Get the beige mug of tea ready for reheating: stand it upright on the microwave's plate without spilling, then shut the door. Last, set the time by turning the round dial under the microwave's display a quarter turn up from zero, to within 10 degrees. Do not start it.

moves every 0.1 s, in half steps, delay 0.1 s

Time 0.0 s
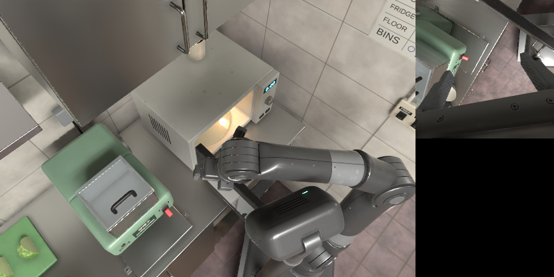C561 R505699329481596522598520499110e607684320

hold
R500500507503500501500
R500502519509500499500
R498506539517500497500
R494510557525502495500
R493512574534502494500
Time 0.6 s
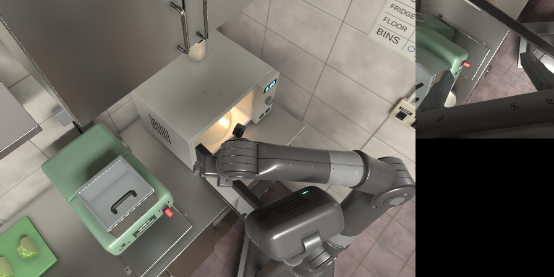C561 R504700334482594529598519500110e607684319

R495514585538502494500e498498497
R493514590541502494500e499500498
R493514590541502494500e498498497
R493512593543502493500e498498492
R493512597543502493500
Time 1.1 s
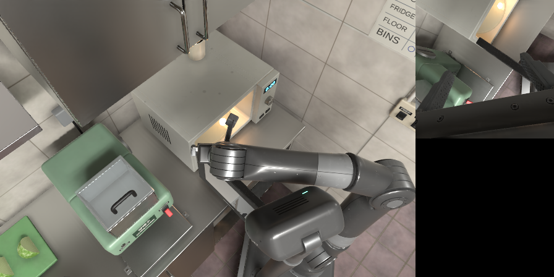C561 R502704356487580559599513504110e606683318

R493514605544500495500
R492514612542498496500
R494516618539496495500e492498495
R493518621535496496500e489498497
R493518621531494498500e483496494
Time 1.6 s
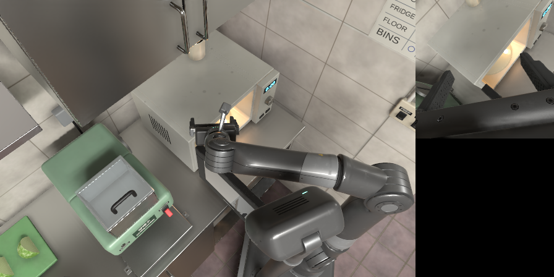C561 R500708383490555583599506508110e605683315

R495518620528492497500e477496488
R497520620524488497500e471496487
R496522621520488498500e461494486
R496522619516486500500
R494522618512486500500
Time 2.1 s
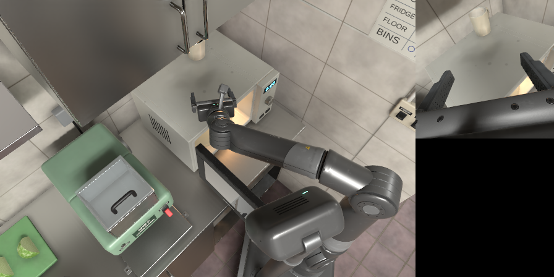C561 R499713414484537591598501517110e597681312

R496524619507484500500
R495524617506484499500
R500520602504484500500
R499516580501488502500
R501512564499490503500
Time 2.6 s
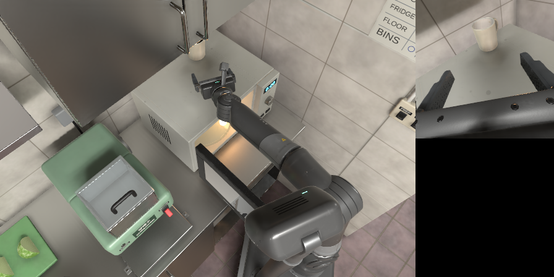C561 R498719441472533590595499530110e572682306

R498512559500490500500
R499512557500492500500
R499510552498492501500
R500510547498492501500
R504510546497492499500
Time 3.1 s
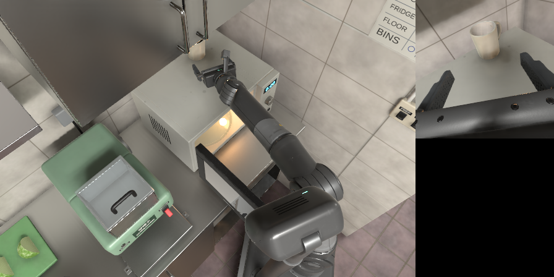C561 R497722455465533588593500537110e564685316

R501510544497492499500
R503508545498494501500
R501506532500494500500
R500504516
hold
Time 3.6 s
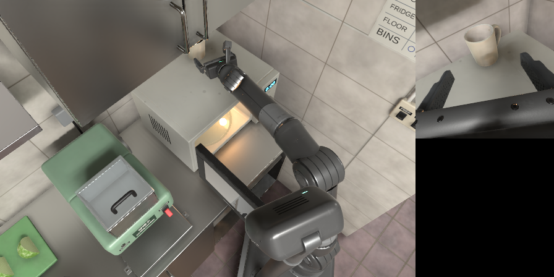C561 R498724465460534585591500542110e568686328

hold
hold
R494506510501500502490
R488514523502498503500
R480530540504494502500
R474538555507492503500
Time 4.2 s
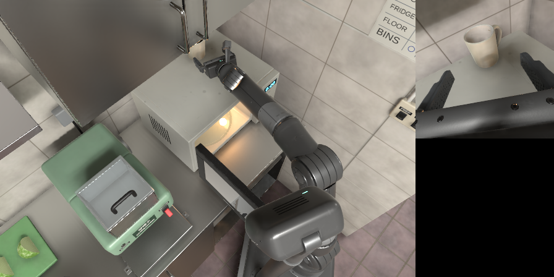C561 R496725467459533585590500543110e567687331

R465550570509490504500
R460552577509490504500
R462548576507492503500
R465536570505496504500
R469526561
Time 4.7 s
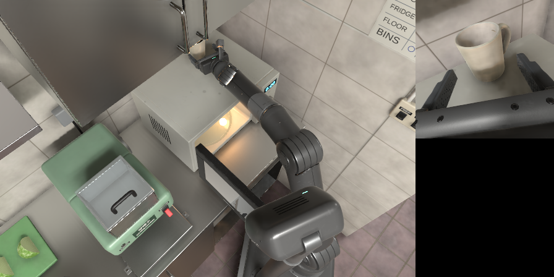C561 R487737484452527583587500550100e560697349

R471520550501498502464
R480512537
R486508527500500500500
hold
R498500504
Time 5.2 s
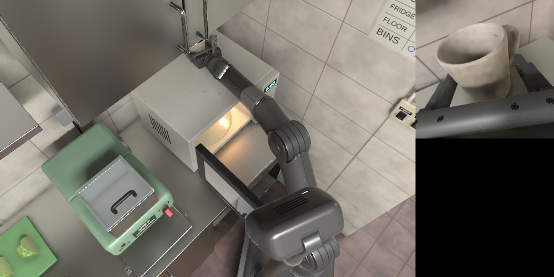C561 R481742496451526583586500551087e557706361

hold
hold
R500498500
R500496500
R501484497
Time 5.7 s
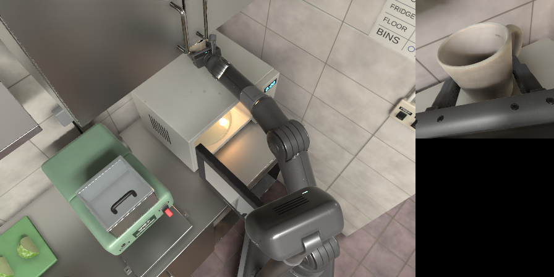C561 R481742496451526583586500551077e557706362

R503468493
R507456491
R507460491
R503474493
hold
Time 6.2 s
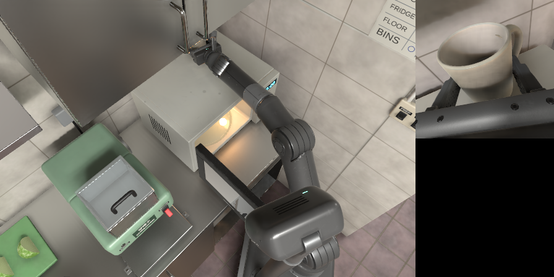C561 R481736495451526583586500551077e561704361

hold
hold
R506496487
R514496473502498499500
R527494451502496499500
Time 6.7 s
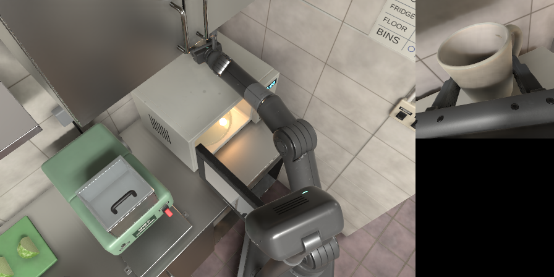C561 R482735494451526583586500551077e561704360

R536498436500496500500
R549496417500494500500e541448429
R555498404500492500500e553446422
R562498398500492500500e559450416
R559498395500492500500e556456411
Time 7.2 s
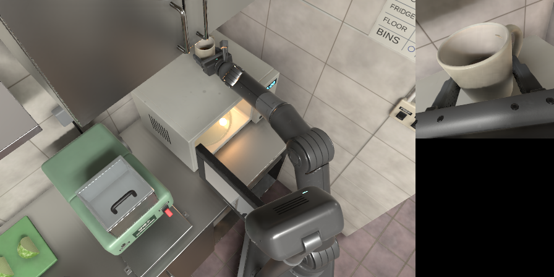C561 R492734477447526581584500554077e569692344

R560498397500494500500e553462410
R559498395500492500500e549468406
R560498394500492500500
R560498394500492500500
R560498397499492498500
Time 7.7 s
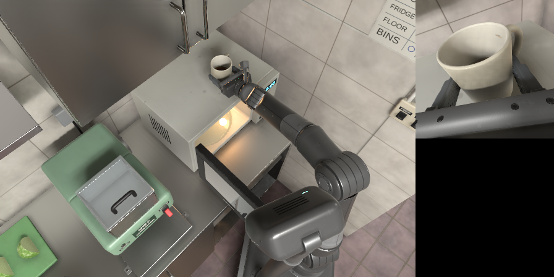C561 R508734450442525577580500560077e582683321

R560500397499492498500
R561500396500492500500
R560506397500492500500
R551532406500490500500
R539562421500486500500
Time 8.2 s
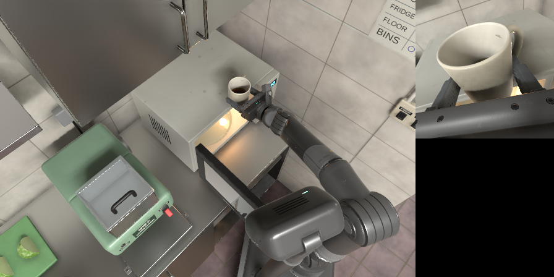C561 R523735424437526573576500565077e589681294

R519592447500484500500
R505608469500484500500
R495620484499484498500
R491620489500482500500
R489620490500482500500
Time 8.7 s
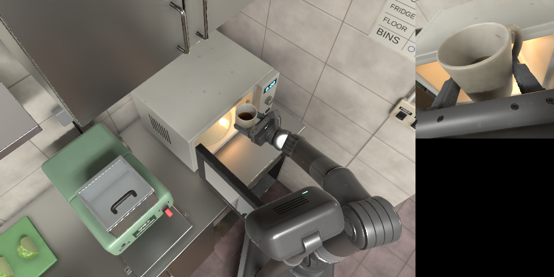C561 R528757411428526564567500574077e589681297

R490620492500484500500
R487618494500484500500
R480614502500484500500
R465594519500486500500
R448568538500490500500
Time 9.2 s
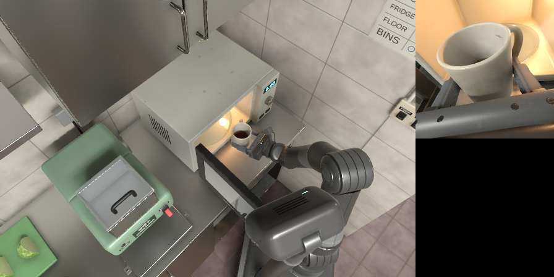C561 R524787410419526553555500583077e584685331

R437536554
R433512563
R431500567
R432496569
R432496569
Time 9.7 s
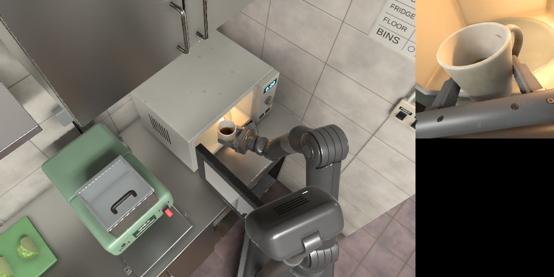C561 R509798423417526549551500586077e577694351

R432494569
R429494568
R431494567
R436494564
R444494559
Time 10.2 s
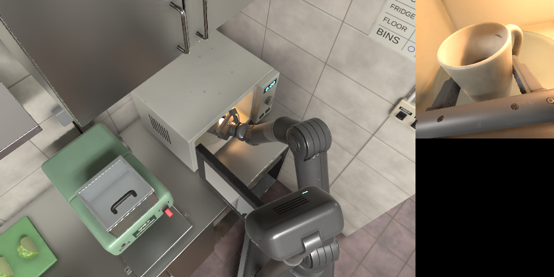C561 R491798440417526549551500586077e570701361

R458498543
R472504528
R488508514
R494510506
R499512503
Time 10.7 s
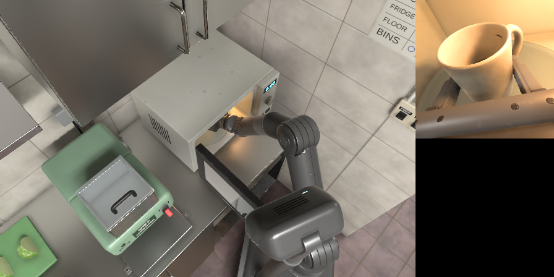C561 R481800450417526549551500586077e565708367

R498512501
hold
hold
R502504499500500500523
R502502499
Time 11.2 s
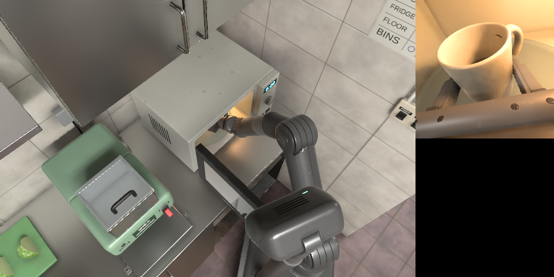C561 R481801450417526549551500586077e564709368

hold
hold
hold
R500500500
hold
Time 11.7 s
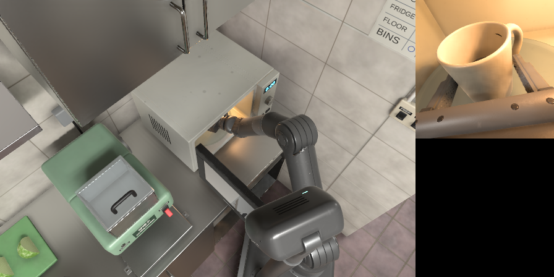C561 R481802450417526549551500586093e564709368

hold
hold
R512498493
R527496484
R552494469
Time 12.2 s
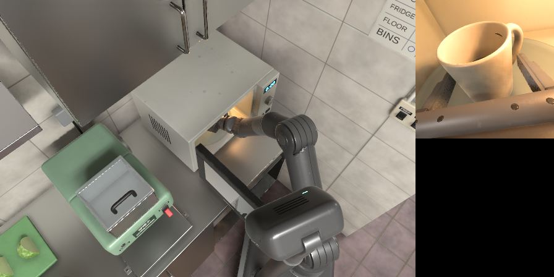C561 R481802450417526549551500586100e564709368

R568494457
R581492445
R584492434
R585488424
R579484418500498496460
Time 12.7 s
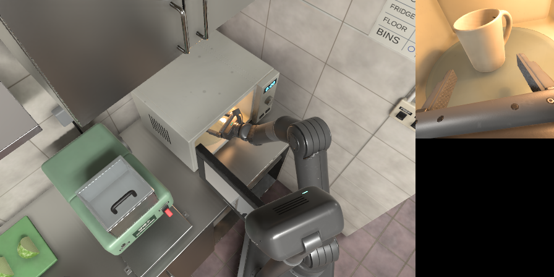C561 R498800438417526550551500586100e572701360

R564466415497498490460
R545448415495496484460
R528430418494494478460
R515420424492494475460
R505414427491494473460
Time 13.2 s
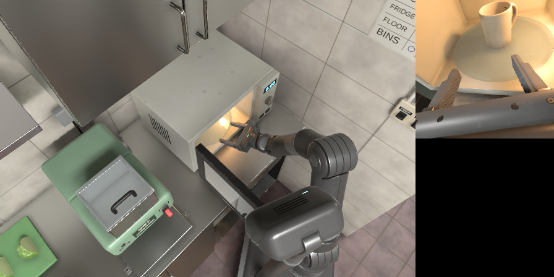C561 R513790417419535547549498587080e580687336

R503414426491492470460
R505414427491492470460
R505412427493494472460
R505412427491494473460
R505412427491494473465
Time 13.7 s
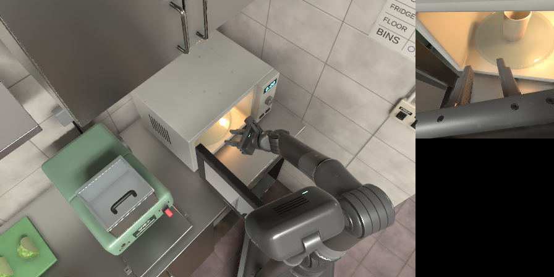C561 R515768399428557539543492590035e588681297

R505416427491494473500
R502420422494494474500
R495428414496492477500
R486438406499488482500
R474454399500486488500
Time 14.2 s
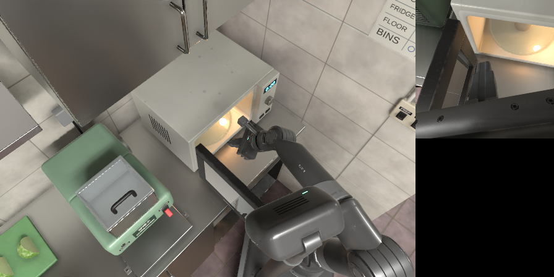C561 R516747379441574533536488592000e591685270

R465466395504484495500
R460476394507484500500
R457488397508482502500
R465516414508486502500
R477544439505490501500
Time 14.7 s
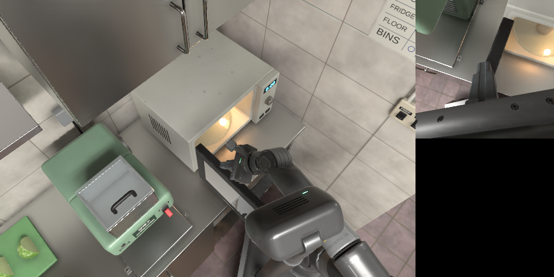C561 R508739353440575529523482596000e595693251

R492566467
R500572488
R504562500
R504544500
R503522501
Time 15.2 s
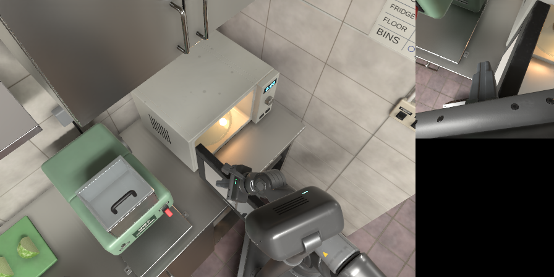C561 R505754345439574528519479596000e599695248

R502508499
hold
hold
R513500506
R526500512
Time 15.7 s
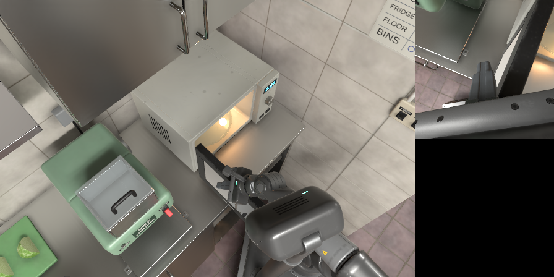C561 R506757345439574528519480596000e600694249

R540500513499500503500
R549500512500504504500
R562500519501506506500
R570500528501506506500
R577500540500508507500
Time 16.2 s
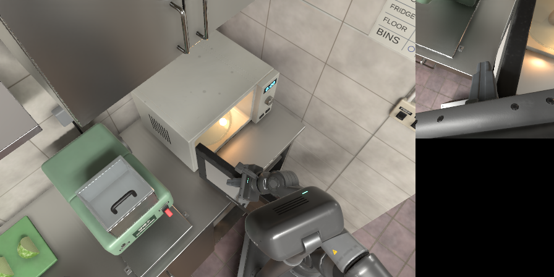C561 R516757348437572529521480596000e603697246

R579500546500508507500
R575500555500508507500
R569502561499508505500
R564504569499508505500
R560502576500508507500
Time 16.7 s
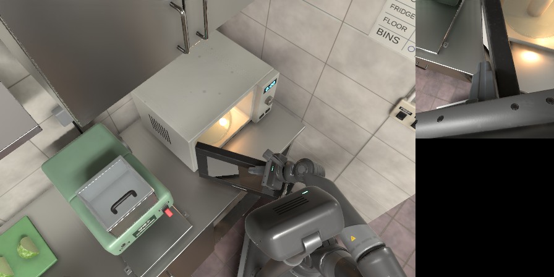C561 R535757360434568533529482594000e605696248

R551502581501508509500
R544502586501508506500
R535502591501508506500
R528502597500508507500
R518502601500508507500
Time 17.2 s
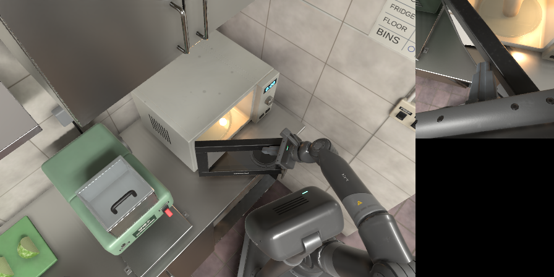C561 R547758381432563537536484592000e603687266

R510502603500508507500
R501502599501508509500
R492502596502508508500
R484502586501506506500
R480500580501506506500
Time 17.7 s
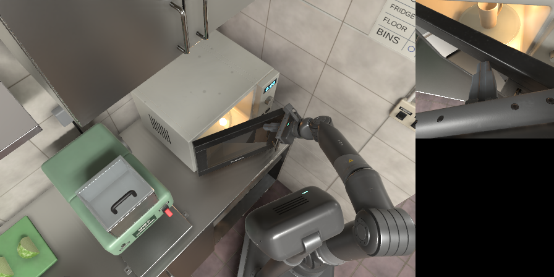C561 R549758406430559541542487590000e596681292

R477500570501506506500
R475500559500504504500
R476500549500504504500
R476500542
R480498533502502503500
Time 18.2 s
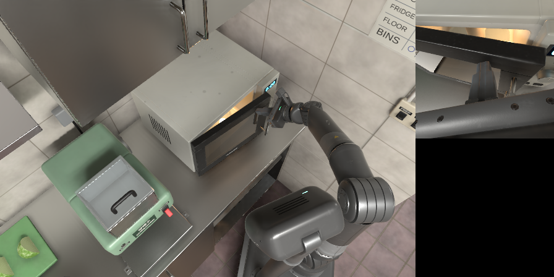C561 R543758423430556544546489588000e589681308

R483500526499502503500
R485498521499502503500
R485500521
R485500518
R487500517
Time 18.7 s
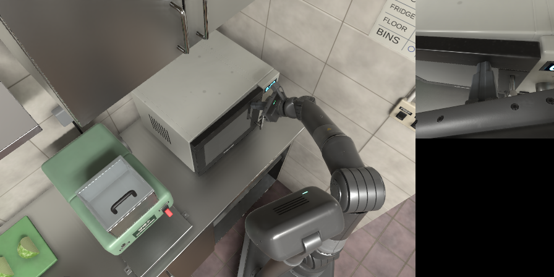C561 R538758430429554545548490587000e587681314

R493500511
hold
hold
R505500501505502501500
R519502493509504504500
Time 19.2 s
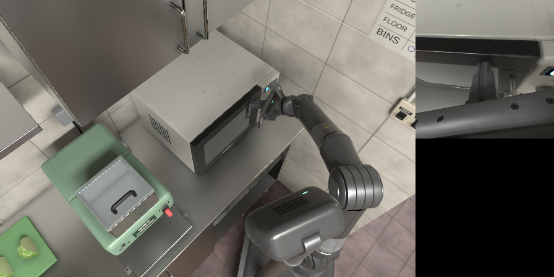C561 R537758431429555544547490588000e586682316

R545506478517504506500
R565510468523504507530
R577522477530504508500
R580538497533504508500
R573552521537502511500
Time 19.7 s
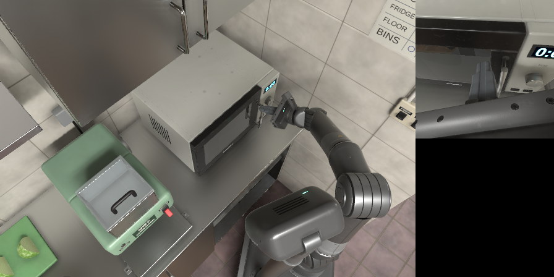C561 R549761426428543555551479584000e589681310

R566558537537504511540
R547548540527504507540e480522603
R529532529519502505538
R515522521514500503500
R517522520514502503500
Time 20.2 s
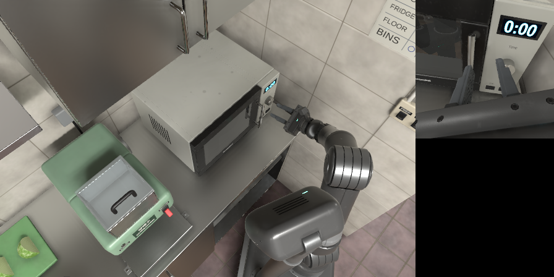C561 R563772433427522565555462575042e586685331

R515524521512502504500e471526561
R514528524512502504500e426540579
R512532532515502505500e381566601
R512536539520502507500e373590615
R514534538522502506500e399594604
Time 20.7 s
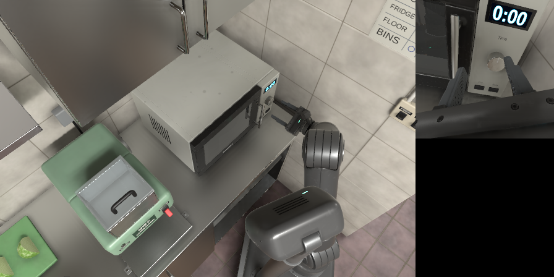C561 R567778439427513568558457570062e572694350

R512530532518502503500e436580580
R508518521511502503500e466552548
R503510510
hold
hold
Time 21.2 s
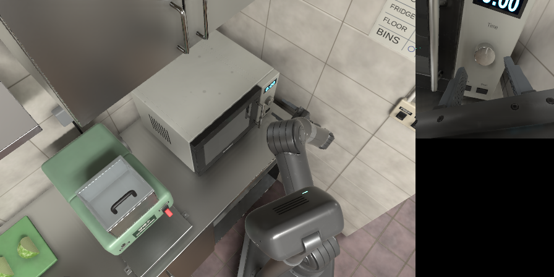C561 R569785447428500570560450562062e557710367

hold
R490498511
R478496522
R468496533
R468496536500500500469
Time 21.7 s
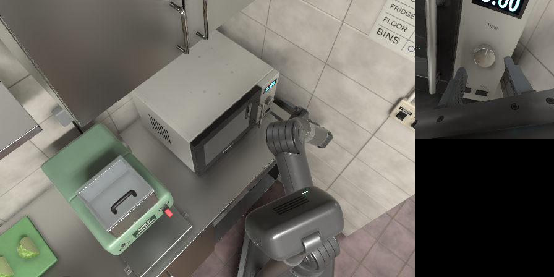C561 R567784449428500570560450562062e556711367

R467498531
R473498525
R486500515
R496500505
hold
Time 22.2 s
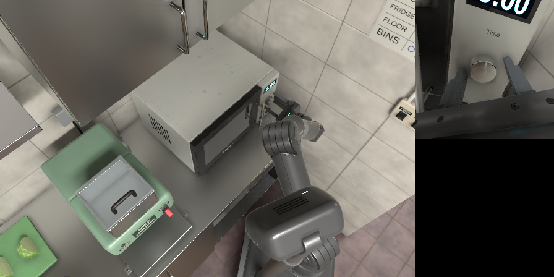C561 R561784456428500570560450562056e554712366

hold
hold
R503498501499500503500
R503498501490500511500
R503496501477500523500
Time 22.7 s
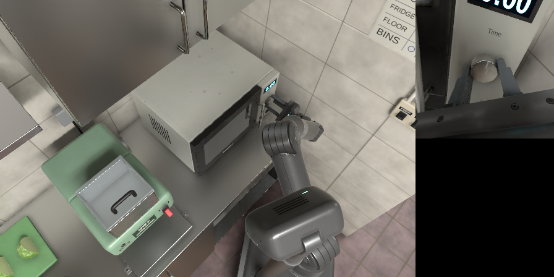C561 R560784455428500570560451563041e554712366

R503496501461500540500
R503496501449500551500
R504496502439500562500e535484496
R504496502432500569500e535484496
R504496502426500572500
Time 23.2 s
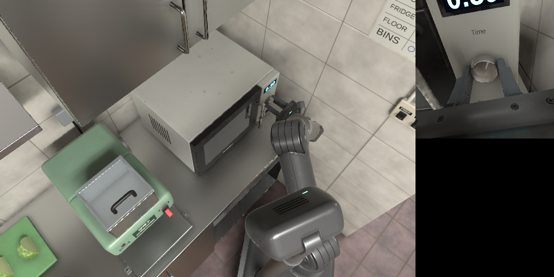C561 R560784455428500569569498572041e560708366

R504496502426502572500
R505496504433502568500
R505496504440502559500
R505496504452502548500
R505496504465502535500
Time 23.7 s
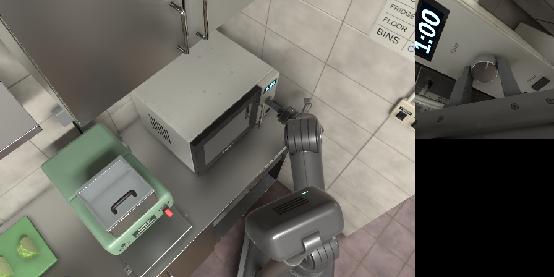C561 R560784455428500569547573549041e569705365

R505496504481502518500
hold
hold
R505496504500504500529
hold
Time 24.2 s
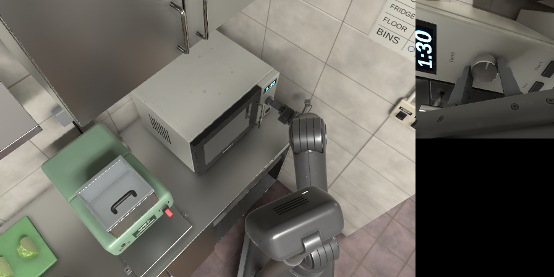C561 R560784455427500569534587536041e571704364

R505496501
hold
hold
hold
R508500493
